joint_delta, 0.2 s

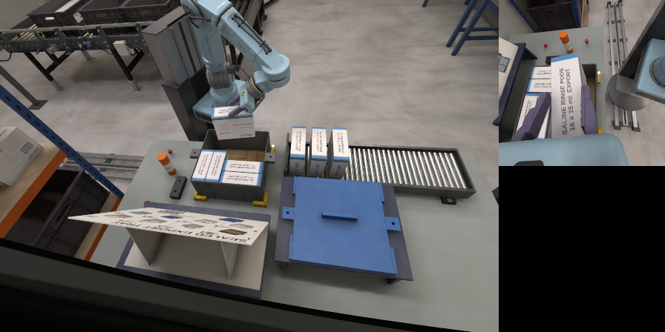R joints 58 22 43 109 -95 129 -78, 326 -258 282, -71 -42 -57, -52 85 2, 48. Torso joints 445. Base. Camera 773 -769 813, -38 46 -80, 85 51 -12

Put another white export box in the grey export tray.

R537489492529535479537491 B500500500
